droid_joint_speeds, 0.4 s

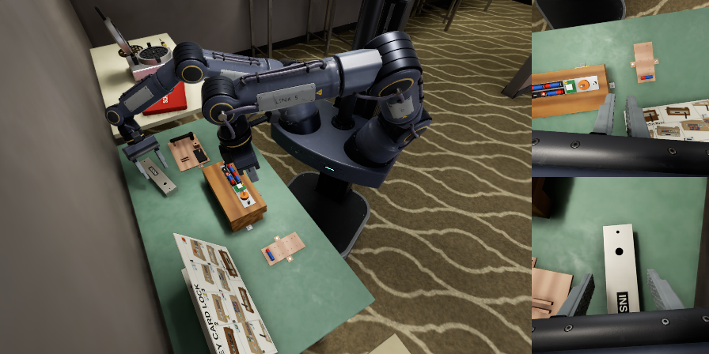R joints 26 62 -34 50 41 81 43, 533 -464 59, 8 51 -85, 99 -15 0, 66. L joints -27 52 14 59 -25 97 6, 485 -26 292, -18 13 -98, 60 80 0, 14. Torso joints 435. Base. Camera 805 262 783, -51 -40 -76, -60 80 -1

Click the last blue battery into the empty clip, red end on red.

[0.00, 0.00, 0.00, 0.00, 0.00, 0.00, 0.00, 0.40, 0.12, 0.13, 0.01, 0.26, -0.74, -0.06, -1.54, 0.88, 0.000, 0.000, 0.000, 0.000]
